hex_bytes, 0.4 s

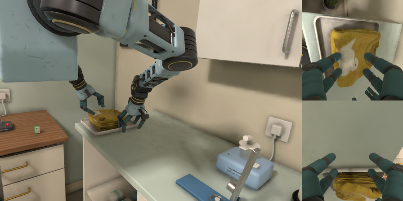R -71 340 836, -22 94 26, -78 -1 -63, 64, tips 19 -40 131, 19 40 131, -19 40 131, -19 -40 131. L -256 302 947, 42 84 35, 65 -54 53, 44, tips 19 30 131, 19 -30 131, -19 -30 131, -19 30 131. Base. Camera 1288, 2 25 97, 100 -8 0

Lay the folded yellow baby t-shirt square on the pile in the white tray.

8027FC8078008008006C38008008008008008008008008008008008007FA9D885FB0E8067F894E800800800800800800800800800800800800800800800
